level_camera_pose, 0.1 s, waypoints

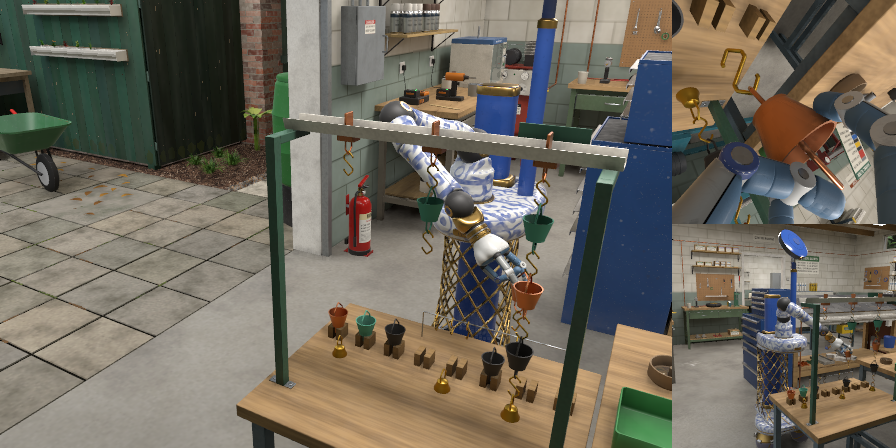R 443 647 1214, 51 67 -54, 65 -71 -27, 48, tips 0 29 102, 32 13 149, -31 14 148. Base. Camera 910, 0 37 93, 100 0 0
R611662554551567446565429473048t500500500i500500500m500500500 B500500500

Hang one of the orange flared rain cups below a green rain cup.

R601657553540564435555426461034i485497497m515498497
